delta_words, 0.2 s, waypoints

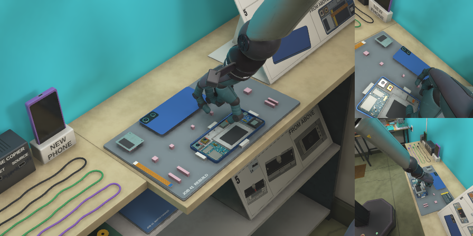R 36 800 945, 9 99 -9, -71 12 69, 32, tips 15 14 113, 16 79 113, 7 43 72, -10 40 64, -21 39 57. Camera 834, -4 64 76, 100 6 0

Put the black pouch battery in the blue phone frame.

R right 6 away 61 tipaway 2 tipleft 2 close 1t500500500i500500500r500500500l500500501
